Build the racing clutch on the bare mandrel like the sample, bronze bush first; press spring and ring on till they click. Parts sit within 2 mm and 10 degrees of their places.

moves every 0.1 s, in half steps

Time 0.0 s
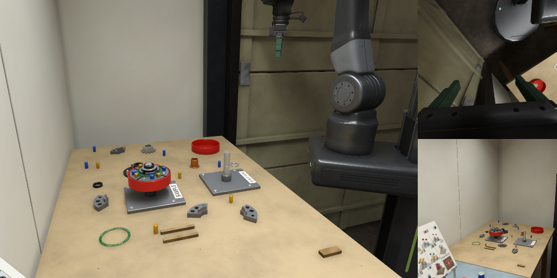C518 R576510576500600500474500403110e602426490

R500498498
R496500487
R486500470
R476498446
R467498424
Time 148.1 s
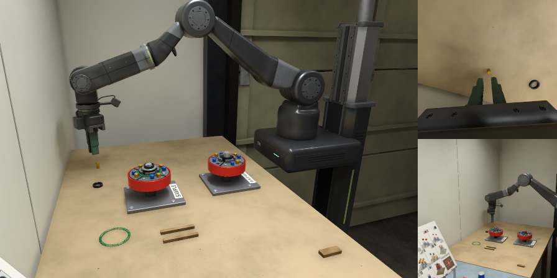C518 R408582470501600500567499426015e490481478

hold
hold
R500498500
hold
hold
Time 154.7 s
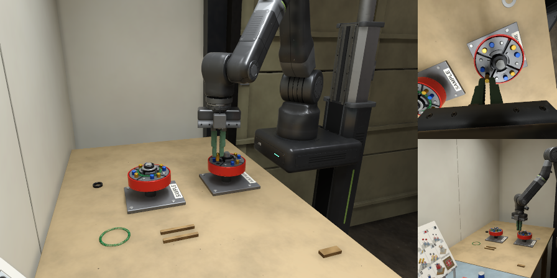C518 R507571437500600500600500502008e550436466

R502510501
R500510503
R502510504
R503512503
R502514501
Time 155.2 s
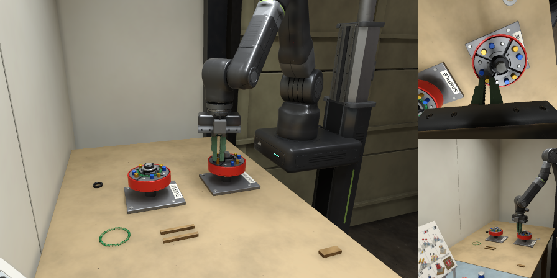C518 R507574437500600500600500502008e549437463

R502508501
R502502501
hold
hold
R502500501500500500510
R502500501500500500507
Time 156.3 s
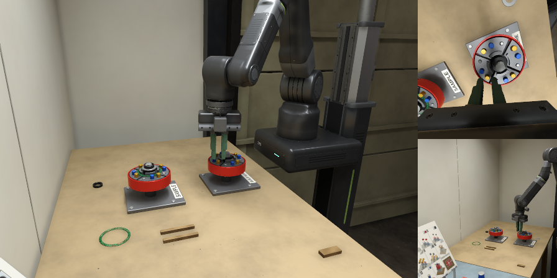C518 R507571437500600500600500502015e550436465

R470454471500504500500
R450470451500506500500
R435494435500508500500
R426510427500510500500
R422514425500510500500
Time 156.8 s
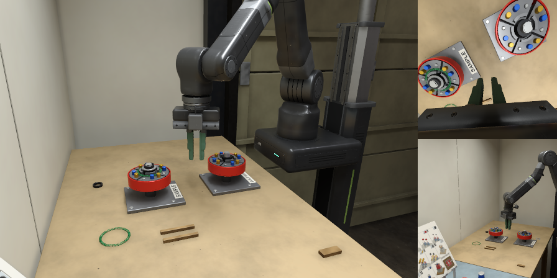C518 R490567420500600500600500495015e544441459

R424512426500508500500
R426512427500510500500
R427518428499510502500
R428528427499508502500
R430538431499508502500
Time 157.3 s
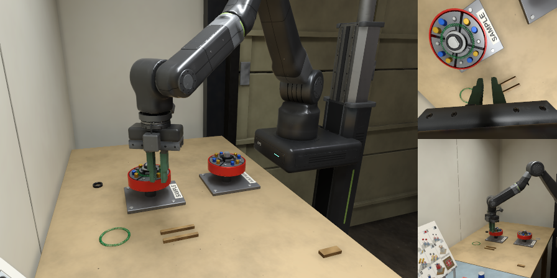C518 R470574399500600501599500487015e530457445

R432544432499508502500
R435546435499508502500
R436544436499508502500
R445538447499508502500
R461528463499506502500
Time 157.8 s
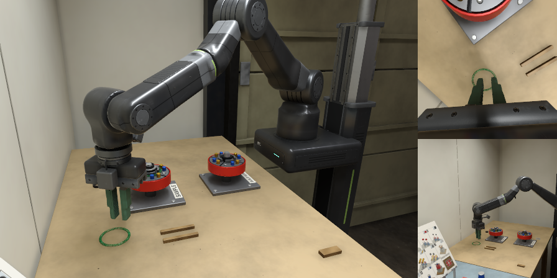C518 R454585383500600501598500480015e519482433

R476514479
hold
hold
hold
hold
R502504501500500500540
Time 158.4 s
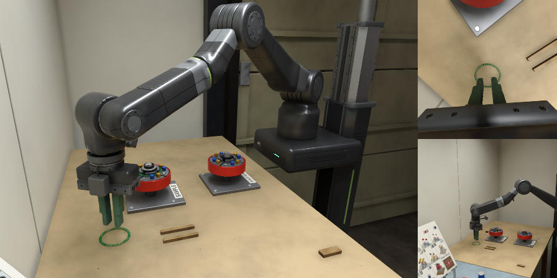C518 R450587380500600500598500479015e517487431

R502508501500500500540
R502510501500500500540
R502508501498500499540
R502512501497500500535
R502516501499500502500
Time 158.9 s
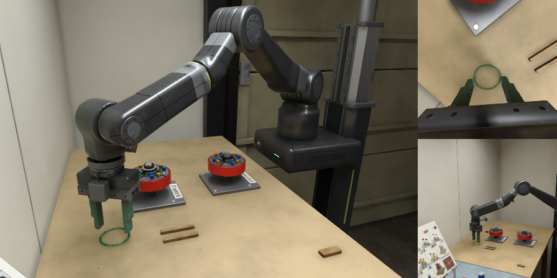C518 R450590380500600500598500479055e516489431

R503520503
R503524503
R500516503
hold
hold
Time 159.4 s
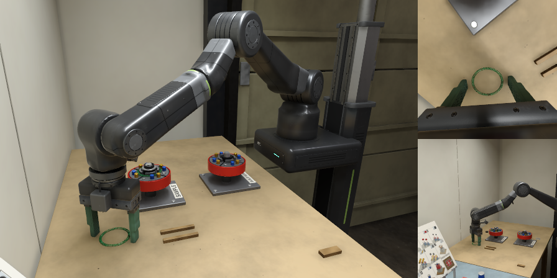C518 R451595380500600500598500479080e516491430

hold
hold
hold
R503496503
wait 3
R500498503500500500460
R500498503500500500460
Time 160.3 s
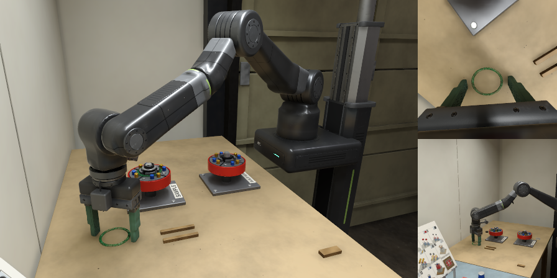C518 R451595380500600500598500479080e516491430

R500498503500500500460
R502498501500500500460
R502498501500500500490
R503498503500500500490
R503488503500500500490
R502470501
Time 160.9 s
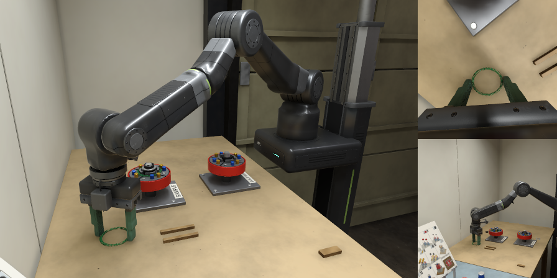C518 R451594380500600500598500479063e516491430

R503450505
R511436512
R525432527
R543436545
R555442559
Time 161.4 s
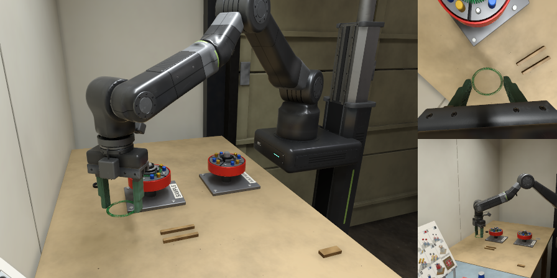C518 R456579386500600500598500479063e521475436

R561446564500502500500
R564458566
R567474569
R567484572
R569488573
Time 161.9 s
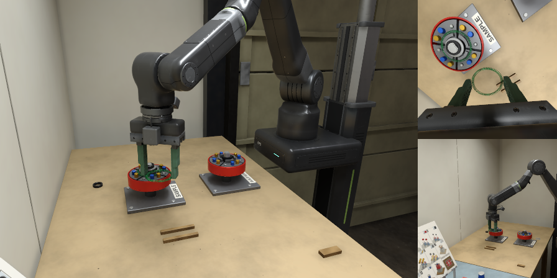C518 R474569404499600500597501478063e533453448

R572492573
R572492573
R570492575
R569492573
R569492573501502498500
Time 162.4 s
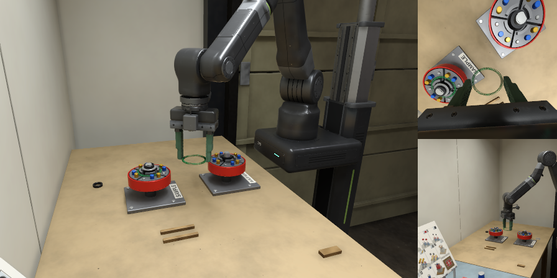C518 R493567424499600500597501478063e544440460

R572494573
R570496572
R564498569
R554500557
R540504540
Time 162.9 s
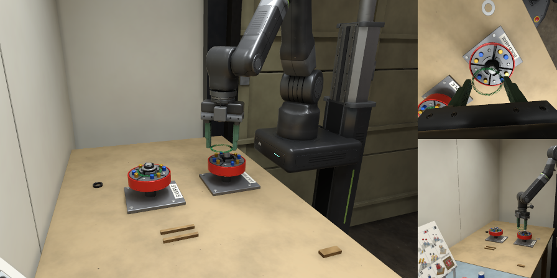C518 R510567441500600500597500477063e555432472

R524506524
hold
hold
hold
R500498503
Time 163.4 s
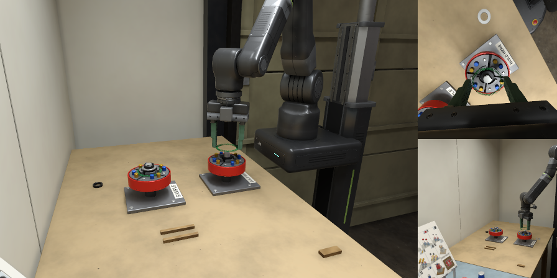C518 R514568445500600500597500477063e556431473

R500506503
R502520501
R502528501
R500522500
R500514503
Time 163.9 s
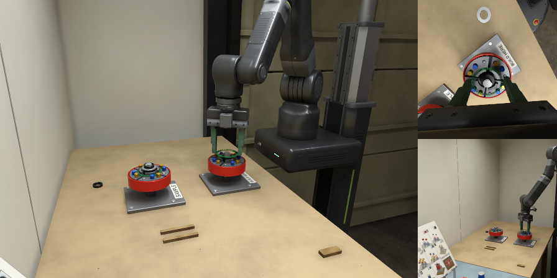C518 R514572446500600501597500477063e553433469

R500510503
R502510501
R500510500
R500508500
R502504501
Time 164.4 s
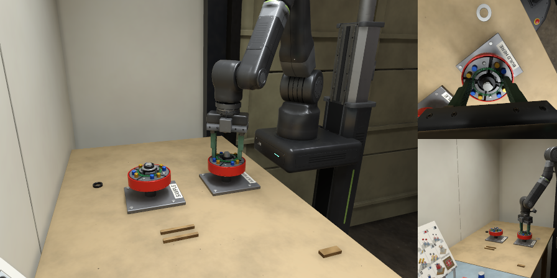C518 R514575445500600500597500477063e551435467

hold
hold
R502498501500500500510
R502498501500500500507
hold
hold
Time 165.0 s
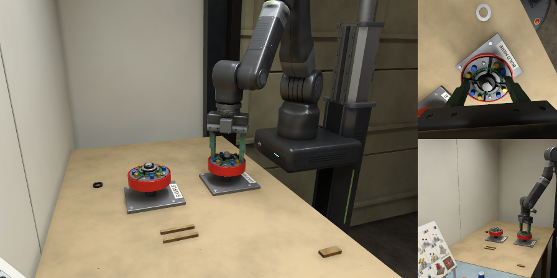C518 R514576445500600500597500477070e551435467

hold
R499492502
R499486502
hold
hold
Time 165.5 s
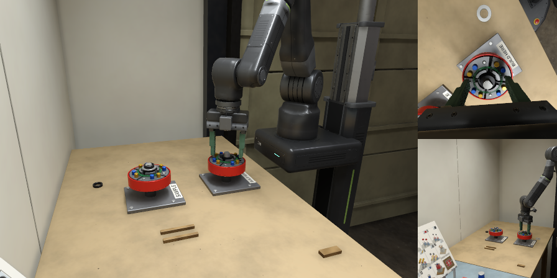C518 R514574445500600500597500477070e552434468

R502500501
hold
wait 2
R502498501499500502486
hold
hold
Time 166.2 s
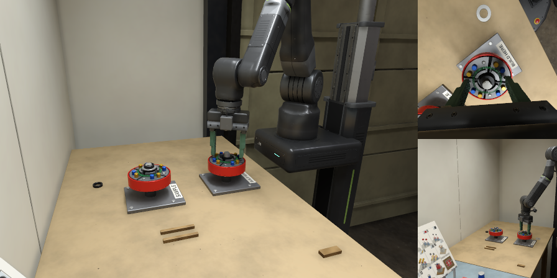C518 R514574445500600500597500477070e553434468

hold
hold
hold
R500504503
R500510503
R500514500
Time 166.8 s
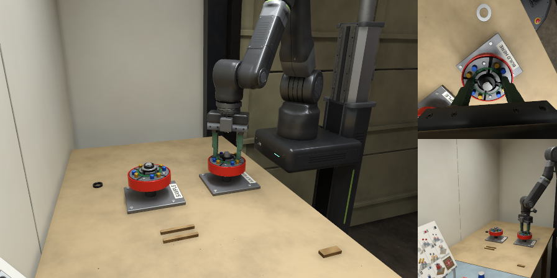C518 R514575446499600500597501477056e552434467

R500514500
R500520500
R502526501
R502526501
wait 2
R500508500
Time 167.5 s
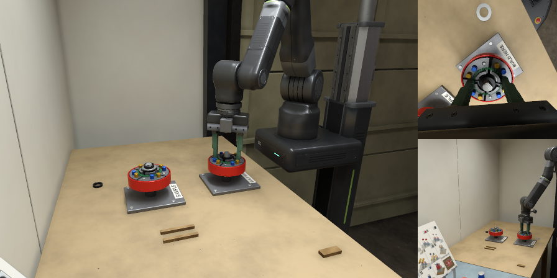C518 R514575446499600500597501477056e551435466

R502488501
R502462504500502500500
R505444515500504500500
R513456543500512500500
R519482572500520500500
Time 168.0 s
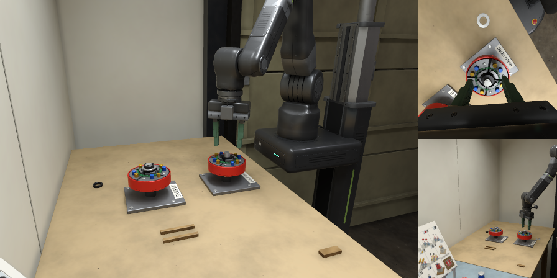C518 R515567448500600500597500474056e558430476

R522502588500524500500
R525516590500524500500
R523534583500522500500
R519552572500520500500
R515566556501516498500
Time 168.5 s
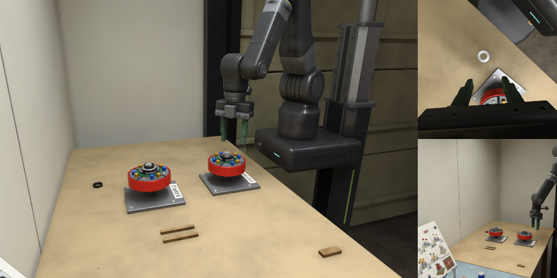C518 R521572471500600499589500454056e555429481

R511570542502512501500
R508558528502508501500
R506538518500504500500
R504518511500502500500
hold
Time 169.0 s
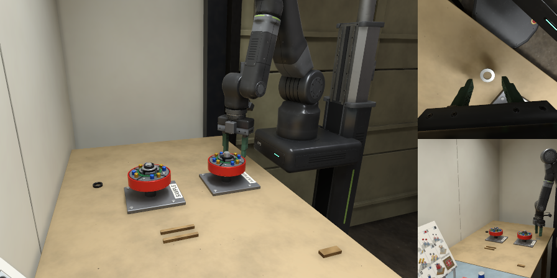C518 R523587480500600500584500446056e539437472

hold
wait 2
R500500500
hold
R500502500
hold
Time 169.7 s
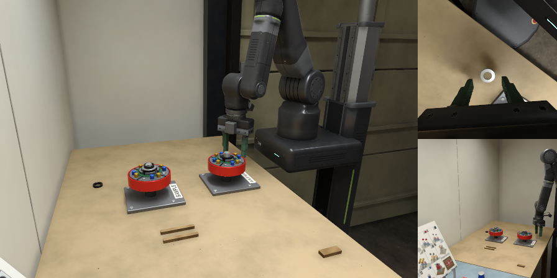C518 R523587480500600500584500446056e539438472

R500500500
hold
R502502501500500500496
R502516501
R502530501
R500536500
